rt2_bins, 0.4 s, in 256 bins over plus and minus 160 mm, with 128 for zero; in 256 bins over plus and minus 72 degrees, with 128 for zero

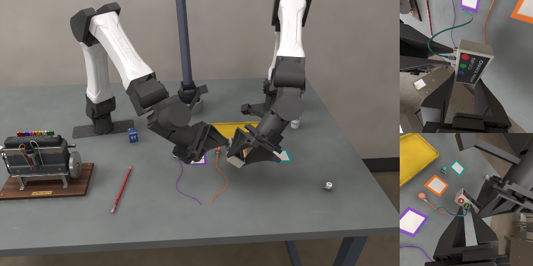R 354 25 115, 15 77 -62, 65 39 65, 17. L 401 51 93, 24 -64 -73, 16 76 -62, 43. Camera 1022 -174 656, -79 16 -59, 21 98 -1

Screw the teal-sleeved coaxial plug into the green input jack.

0 129 126 129 91 67 198 197 128 128 128 128 128 128 141
